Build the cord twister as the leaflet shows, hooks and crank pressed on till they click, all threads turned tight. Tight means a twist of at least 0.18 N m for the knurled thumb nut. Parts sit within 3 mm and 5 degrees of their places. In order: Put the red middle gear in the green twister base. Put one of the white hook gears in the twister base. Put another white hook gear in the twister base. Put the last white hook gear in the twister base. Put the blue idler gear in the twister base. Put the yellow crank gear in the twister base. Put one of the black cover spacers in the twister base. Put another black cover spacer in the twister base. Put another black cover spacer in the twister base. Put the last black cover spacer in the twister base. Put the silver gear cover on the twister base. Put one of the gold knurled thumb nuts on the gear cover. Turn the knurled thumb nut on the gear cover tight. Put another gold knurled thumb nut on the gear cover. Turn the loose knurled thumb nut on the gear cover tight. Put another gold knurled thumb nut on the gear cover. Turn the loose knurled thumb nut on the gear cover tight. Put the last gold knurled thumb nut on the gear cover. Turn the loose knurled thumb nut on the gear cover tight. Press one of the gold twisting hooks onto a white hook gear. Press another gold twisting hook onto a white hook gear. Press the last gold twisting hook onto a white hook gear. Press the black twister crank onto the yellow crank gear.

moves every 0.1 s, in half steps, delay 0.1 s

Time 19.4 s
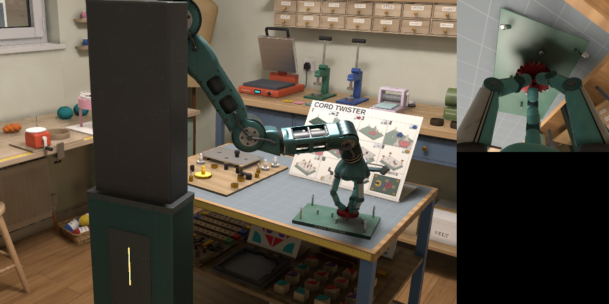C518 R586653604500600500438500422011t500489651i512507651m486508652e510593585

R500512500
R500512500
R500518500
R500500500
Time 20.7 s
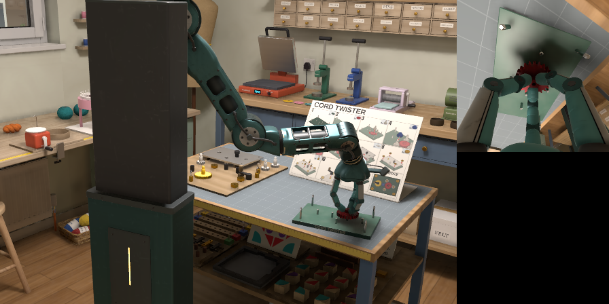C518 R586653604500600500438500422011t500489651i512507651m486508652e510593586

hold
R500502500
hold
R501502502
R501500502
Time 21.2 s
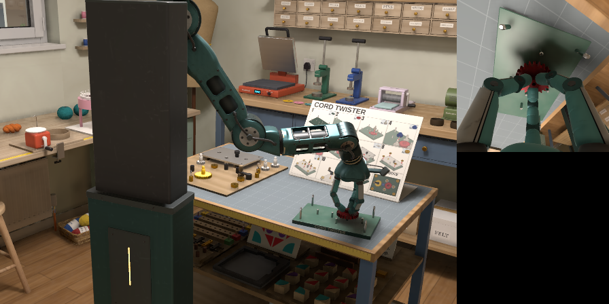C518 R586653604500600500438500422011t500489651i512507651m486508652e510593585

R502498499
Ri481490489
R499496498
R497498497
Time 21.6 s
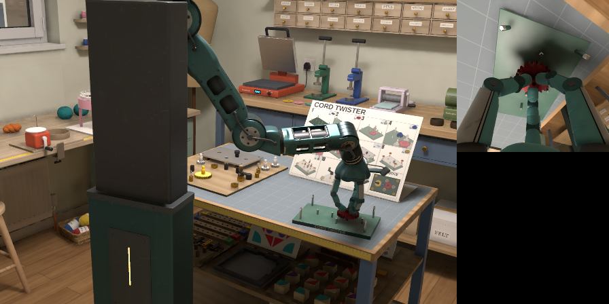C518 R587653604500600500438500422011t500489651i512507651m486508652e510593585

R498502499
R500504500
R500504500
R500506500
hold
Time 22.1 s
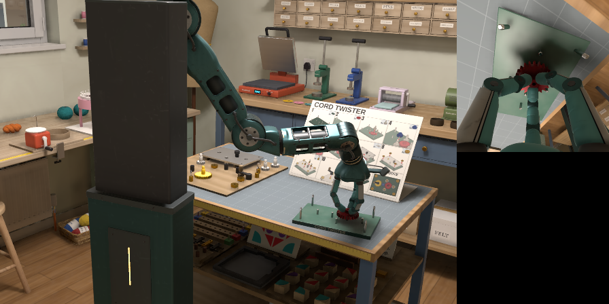C518 R586653603500600500438500422011t500489651i512507651m486508652e510593585

hold
R499504502
R497504503
hold
R497500505
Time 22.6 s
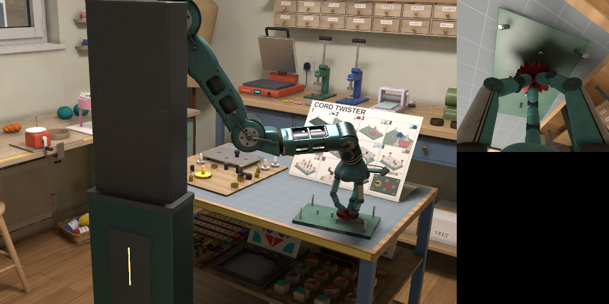C518 R586653603500600500438500422011t500489651i512507651m486508652e509593585

R498500507
R497500505t500513493i480490488m522488486
R501498502
R504498499
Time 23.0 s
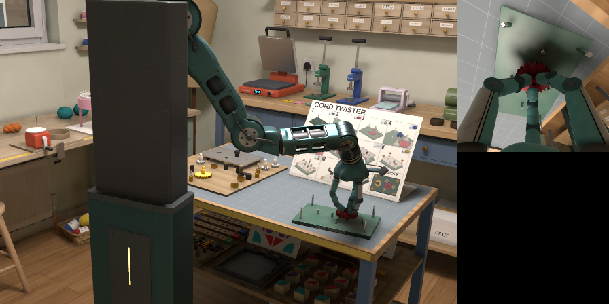C518 R586653605500600500438500422011t500489651i512507651m486508652e509593586

R504500499
R502504499
R500506500
R500506500
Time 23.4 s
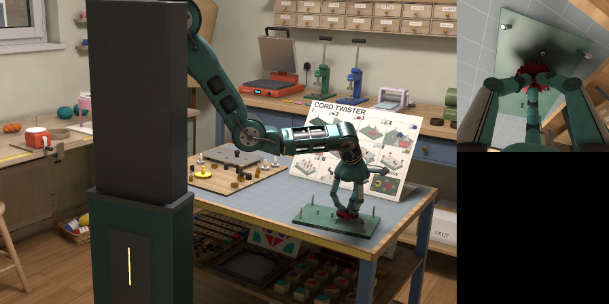C518 R586653604500600500438500422011t500489651i512507651m486508652e510593586

R501504502
R501504502
R498506501
R498506501
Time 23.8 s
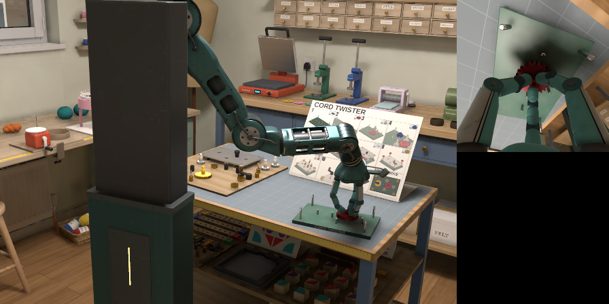C518 R586655604500600500438500422011t500489651i512507651m486508652e510593586

R500506500
R501506502
R500504500
R500504500
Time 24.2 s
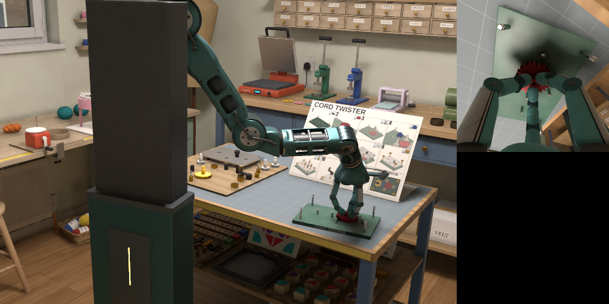C518 R586656604500600500438500422011t500489651i512507651m486508652e510593586

R500506500498500501500
hold
R500504500
R500506500i480490488
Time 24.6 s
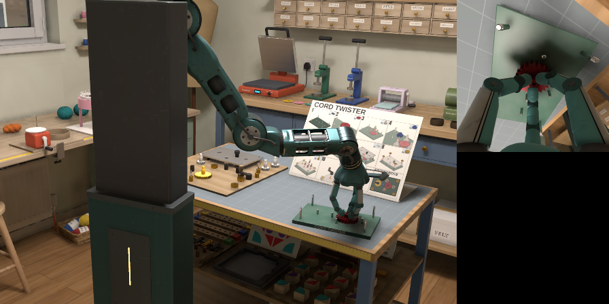C518 R586657604500600499438499422011t500489651i512507651m486508652e510592586

R500506500i480490488m522488486
R498506501i480490488
R498508501i480490488
Ri480490488
R500508500499500502500i480490488
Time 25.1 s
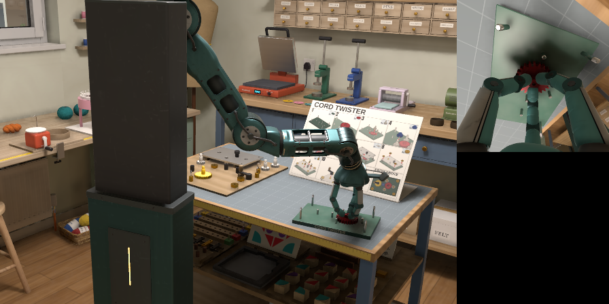C518 R586657604500600499438499422011t500489651i512507651m486508651e510592586

R500508500499500504500i480490488
Ri480490488
R502502501500500500500i480490488
Ri480490488
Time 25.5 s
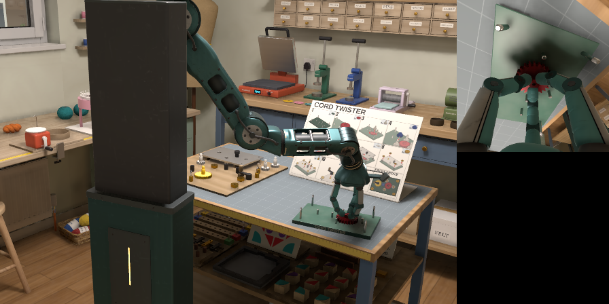C518 R587657604498600499438498422011t500489651i512507651m486508651e511592586

Ri480490488
Ri480490488m522488486
Ri480490488m522488486
Ri480490488
Ri480490488
Ri480490488
Ri480490488
Ri480490488
Ri480490487m522488486
Ri480490487m522488486
R500500500i480490487m522488486
Ri480490488m522488486
Ri480490488m522488486
Ri480490488m522488486
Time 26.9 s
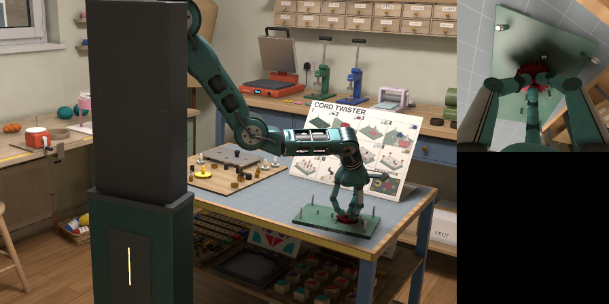C518 R587657604499600499438498422011t500489651i512507651m486508651e511592586

Ri480490488m522488486
Rt500507496i488494494m513493493
Rt500501500i499499500m501499500
Rt500499500i501500500m499500500
R501502502t500499500i501501500m499501500
Rt500498499i501501499m499501499
Rt500497500i502501500m498501500
R500502500t500496500i504502500m497502500
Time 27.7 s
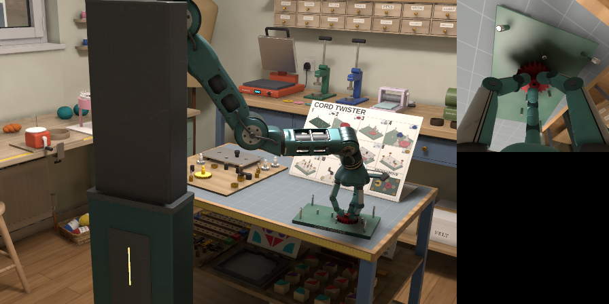C518 R587657604499600499438498422016t500486651i514508652m484509652e511592586

Ri504502500m497502500
Rm497502500
Rt500498500i503501500
R500494500i501500500
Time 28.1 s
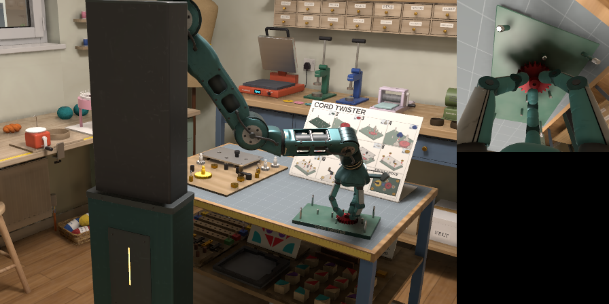C518 R587657604499600499438498422023t500484651i518510651m481511651e511592586

R500476500501500498500i499500500
R495456506501498498500t500498501i499500501m501500501
R481438520502496499500t500497501i500500501
R466436540500492500500t500497501
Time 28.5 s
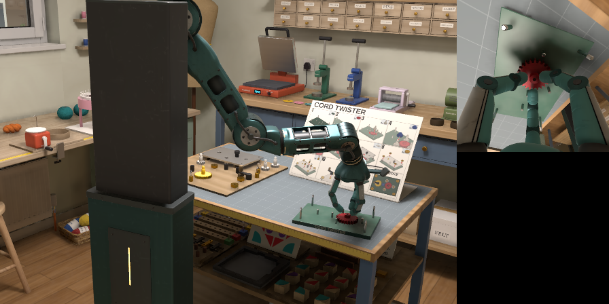C518 R586651605500600500439500421025t500481651i518510652m480511652e509593586

R449450558500486500500
R436464572500484500500i501500500
R432476577500482500500
R432482577501480502500
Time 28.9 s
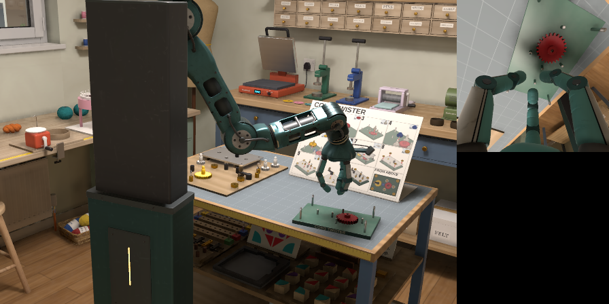C518 R574640619501600500447500415026t500479652i518511652m481511652e500597591

R434482577501478502500
R433478575501478502500
R433476575501478502500
R434474577501478502500
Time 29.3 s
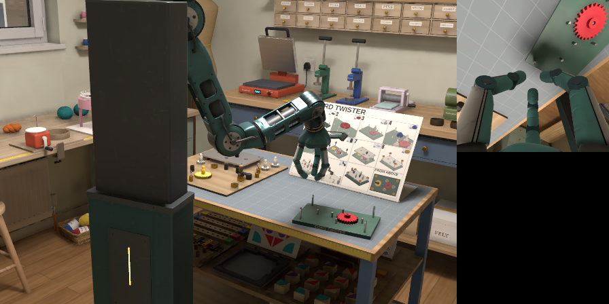C518 R561636633500600500460500408026t500479652i519511652m481511652e495599594

R434472577500478500500
R433470575500476500500
R435470574501476502500
R435468574502478501500
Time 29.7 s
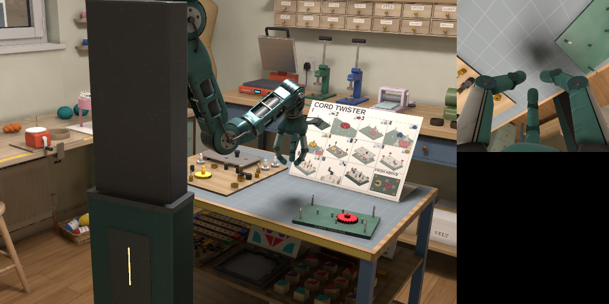C518 R544629652500600499479499402026t500479652i519511652m481511652e491599602

R435468574502478501500
R435466574501476502500
R435466574501478502500
R435468574500478500500
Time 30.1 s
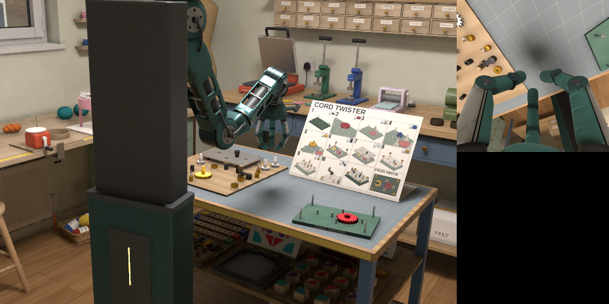C518 R531623666500600500495500400026t500479652i519511652m481511652e490598608

R435468574500478500500
R435468574501480502500
R434468572501482502500
R433468575502482501500
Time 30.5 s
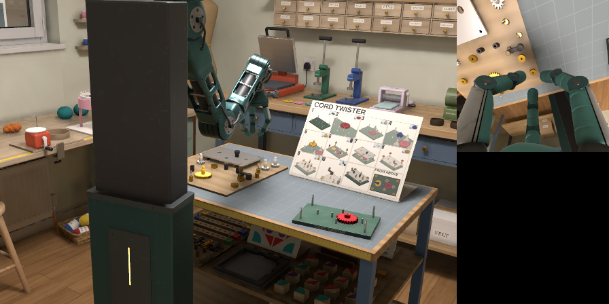C518 R514615684500600499512499401026t500479652i519511652m481511652e487593622

R433470575502482499500
R433472575500482500500
R433474575501482502500
R433476575502484501500
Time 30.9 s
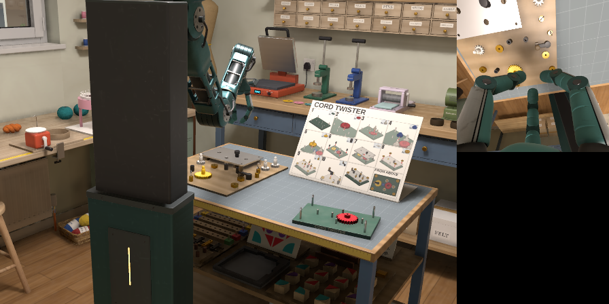C518 R499608701500600499526499403026t500479652i519511652m481511652e483586634

R434478577502486499500
R434482577500486500500
R432484577500488500500
R434488572502488499500
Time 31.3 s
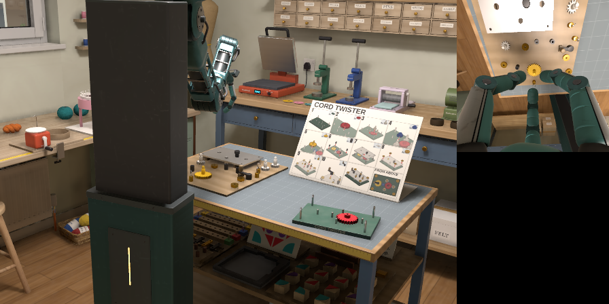C518 R484604718500600499537499407026t500479652i519511652m481511652e477576646

R442492564502490501500
R455494551502494501500
R469496537502496501500
R481498520
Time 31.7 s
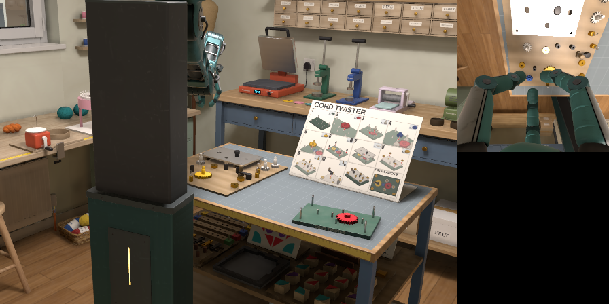C518 R472602731500600499543499410026t500479652i519511652m481511652e473567654

R494500508502498499500
hold
hold
hold
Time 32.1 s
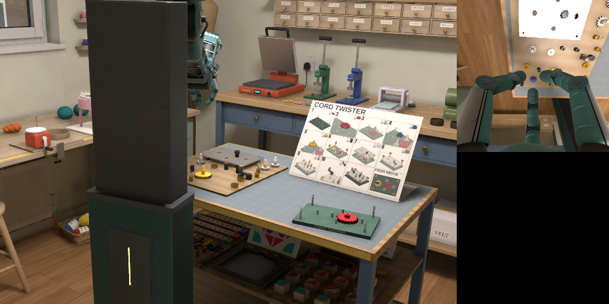C518 R471602733500600500544500410026t500479652i519511652m481511652e472566654

R500502500
R500510500e500510500
R500522500e500522500
R500532500e500534500
R500542500e500540500
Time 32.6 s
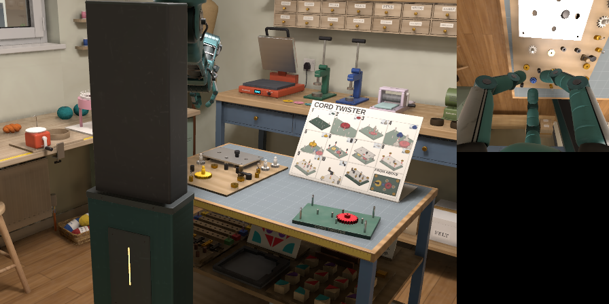C518 R471605732500600500544500410026t500479652i519511652m481511652e472568654

R500550500e499542498
R500546500e499540498
R499540498e500538500
R499534498e500536500
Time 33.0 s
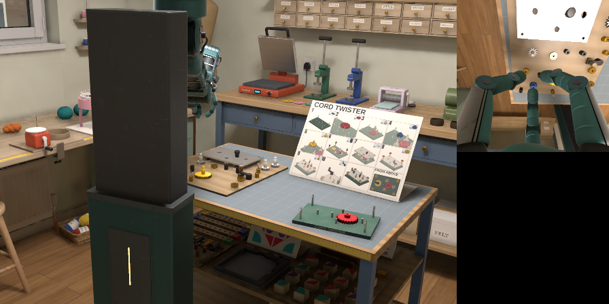C518 R471615733500600500544500410026t500479652i519511652m481511652e472577654

R500534500e501536502
R500538500e501538502
R500538500e501538502
R500538500e500538500
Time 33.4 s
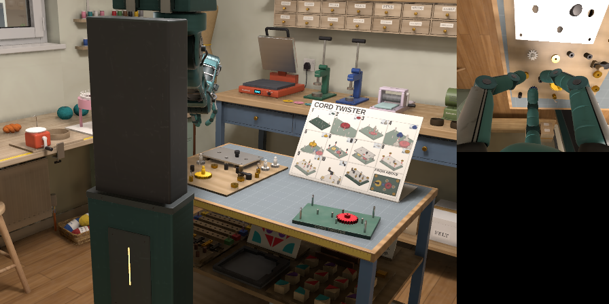C518 R471623732500600500544500410026t500479652i519511652m481511652e472586654

R500536500e501538502
R500538500e501540502
R500540500e500542500
R500542500e500542500
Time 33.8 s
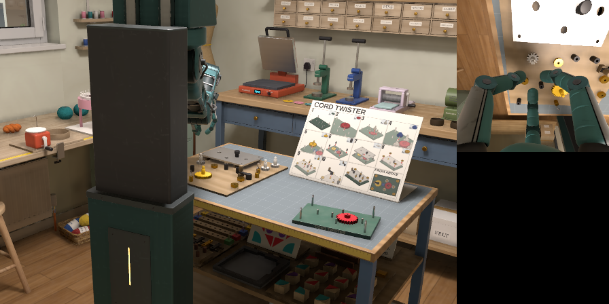C518 R471633733500600500544500410026t500479652i519511652m481511652e472597654

R500542500e500540500
R500538500e500538500
R500538500e500538500
R500536500e501538502
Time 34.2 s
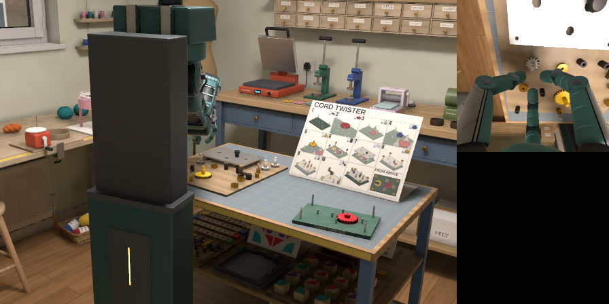C518 R471642733500600500544500410026t500479652i519511652m481511652e472606654

R499530498e501536502
R500518500e501526504
hold
hold
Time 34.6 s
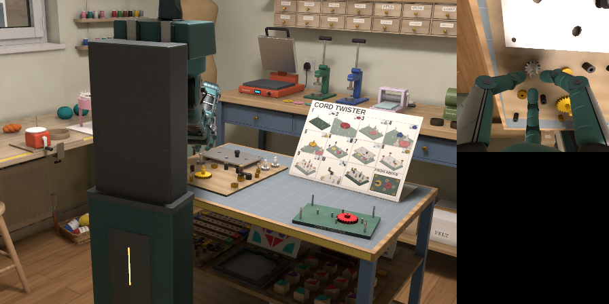C518 R471648733500600500544500410026t500479652i519511652m481511652e472611654

hold
hold
hold
R499516498t500502500i497499500m503498500
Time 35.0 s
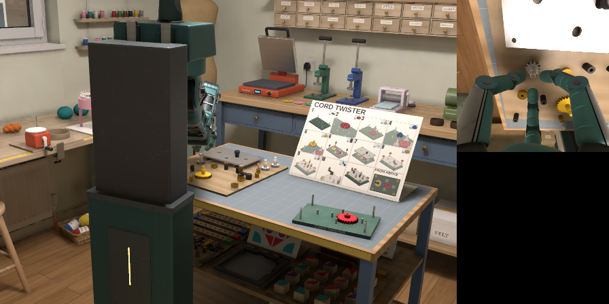C518 R471647733500600500544500410026t500479652i519511652m481511652e472611654

R499532498498500501500t500504500i496498500m504498500
R499538498m504498500
R500536500t500504500i496498500m504497500
R500528500t500504500i496498500m504497500
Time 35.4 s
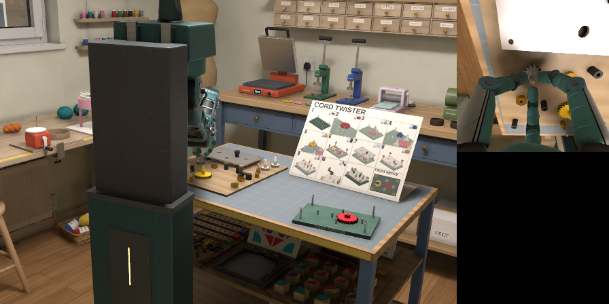C518 R470655732500600499544499410018t500483652i515509652m485509653e472613653

R500518500t500504500i496498500m504497500
Rt500504500i496498500m505497500
Rt500499500i498499500m501500500
R500502500t500503498i494496496m506496496
Rt500509495i488493492m512493492
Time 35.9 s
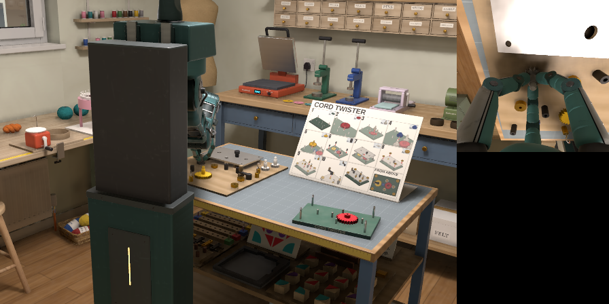C518 R470657732500600499544500410012t500485652i512507653m488507653e472613653

Rt500513494i484491490m516491490
hold
R500490500
R500472500
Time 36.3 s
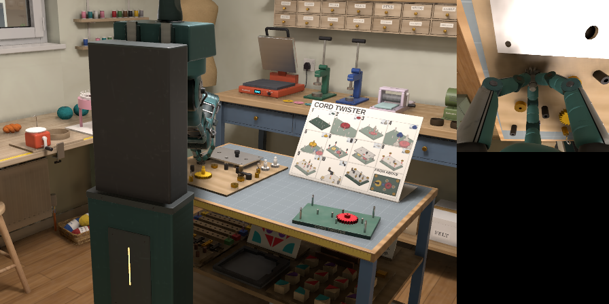C518 R470657732500600499544499410009t500487651i511506652m489506652e472613653

R506450494
R520434483500502500500
R540438467500506500500
R563460447500510500500
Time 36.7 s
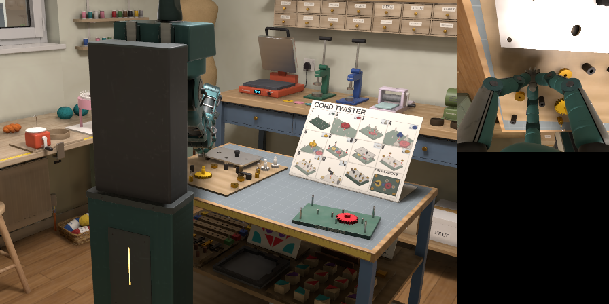C518 R473645730500600500543500410009t500487652i511506652m489506652e474613653

R578482434498512501500
R583494429498512501500
R581500429498512501500
R578502428498514501500
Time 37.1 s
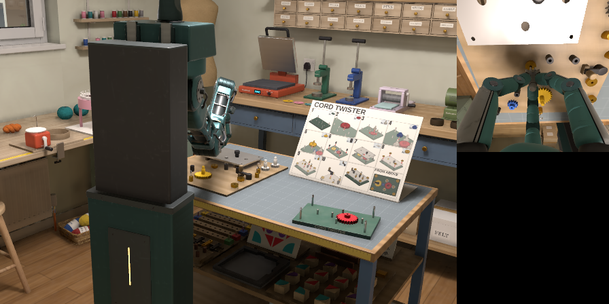C518 R490641716500600500535500406009t500487652i511506652m489506652e483621645

R578500428500514500500
R578500428500514500500
R578500426498516499500
R578502426498518499500
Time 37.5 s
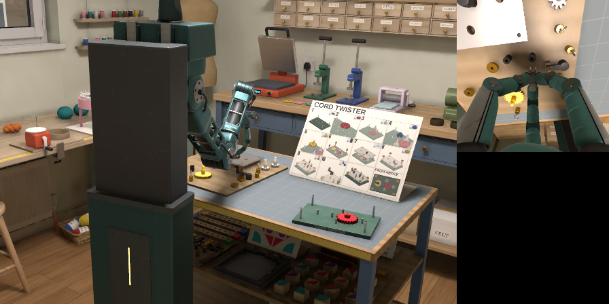C518 R508641700500600501524501403009t500487652i511506652m489506652e492627635

R576502427498518501500
R575500425498518501500
R575500423498518501500
R575500423500518500500
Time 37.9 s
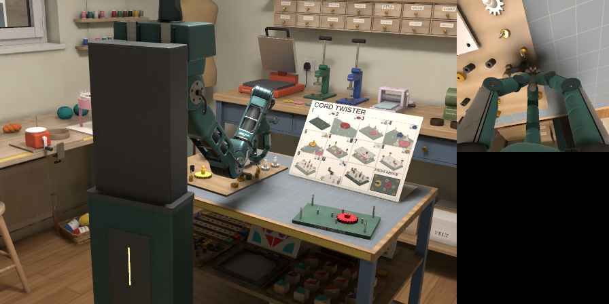C518 R525642683499600500510500401009t500487652i511506652m489506652e499630626

R575500423499520498500
R573500423498520499500
R572500421498520501500
R572500421500522500500
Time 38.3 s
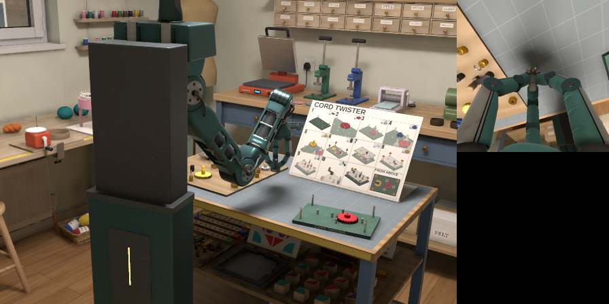C518 R541642666499600500495500400009t500487652i511506652m489506652e507631617

R572500420499522498500
R570498420499520498500
R570498420498520501500
R569500418498520501500
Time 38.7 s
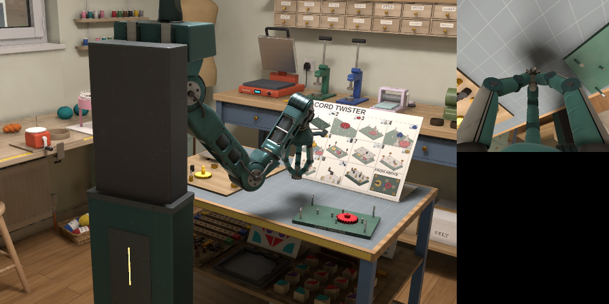C518 R555641651500600501481500402009t500487652i511506652m489506652e512631610

R567502417499520498500
R567500417499520498500
R567500417500518500500
R565506417500518500500
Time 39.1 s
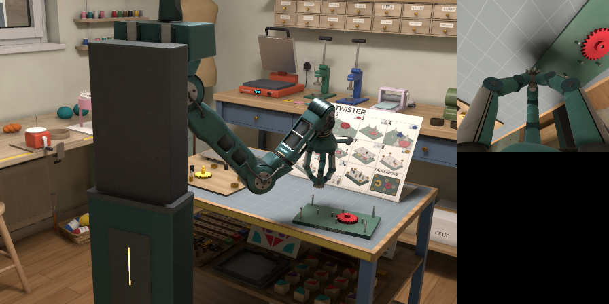C518 R573642630499600500464500407009t500487652i511506652m489506652e521628598

R559516426498516499500
R548528439498512499500
R530536462499508498500
R510536484
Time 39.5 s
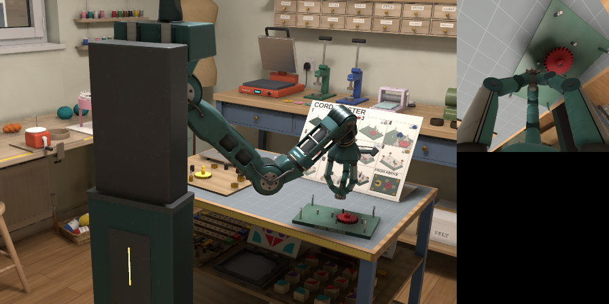C518 R585646615499600500454499411009t500487652i511506652m489506652e523627591

R499526498
hold
R500502500
R500500500
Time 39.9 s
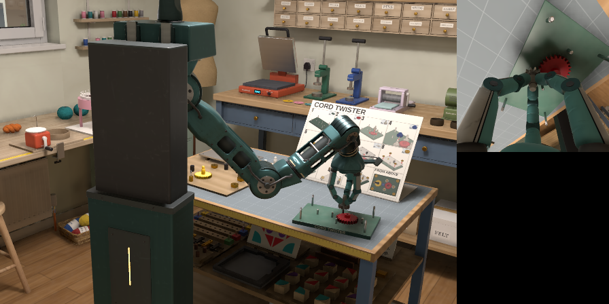C518 R585651615500600500454500411009t500487652i511506652m489506652e522628591

Rt500511494i486492492m515490491
R498500501
R497504503500498500500
R497508503
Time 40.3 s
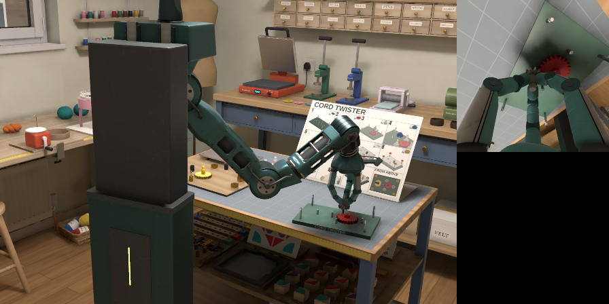C518 R585651615500600500454500411009t500487651i511506652m489506652e522628591

R499510502
R500510500
R500510500
R500512500
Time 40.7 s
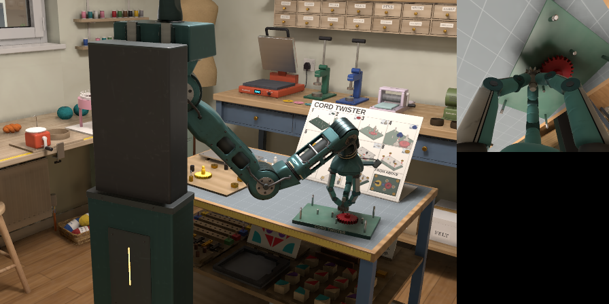C518 R585653615500600500455500411009t500488651i511506652m489506652e521629591

R500512500
R500510500
R500510500
R500510500
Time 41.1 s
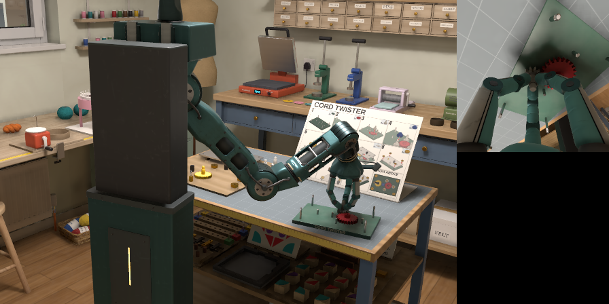C518 R585656615500600500455500411009t500487651i511506652m489506652e520630591

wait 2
Rt500506497i493495496m508495495
Rt500501500i499500500m500500501
Rt500499500i501500500m499500500
Rt500498500i501501500m499501500
Rt500498499i502501499m498501499
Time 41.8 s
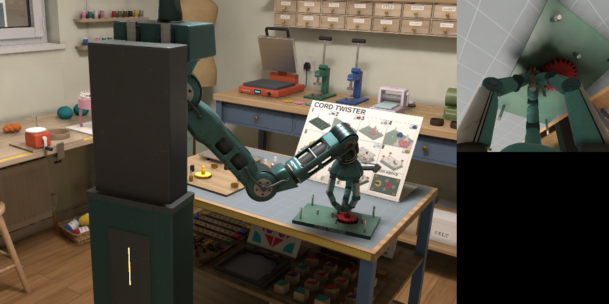C518 R585656615500600500455500411011t500486652i512507652m488507653e520630591

Rt500497500i502501500
Rt500494500i506503500m493504500
Rt500495501
R500500500t500496501m495503501
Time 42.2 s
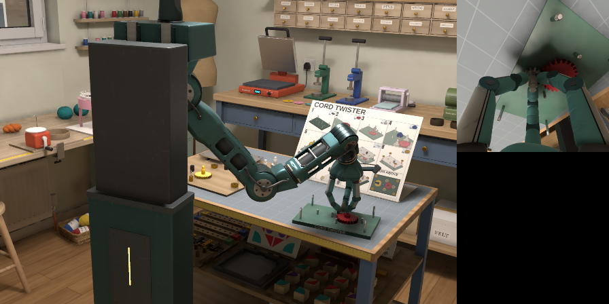C518 R585657615500600500455500411021t500481652i516509652m484509652e519630591

Rm498501500
R500490500
R500474500
R497454509500498500500
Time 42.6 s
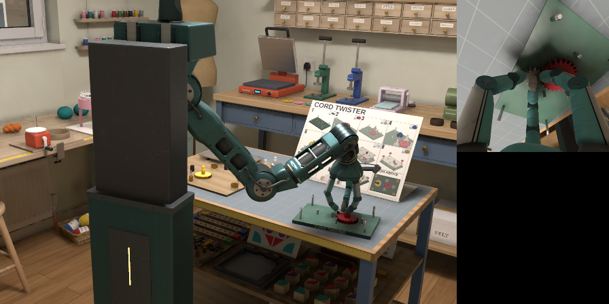C518 R585655615500600500455500411027t500479652i519511652m481511652e520629591

R491436526
R482438551500496500500
R471458578500492500500
R464476595501490502500
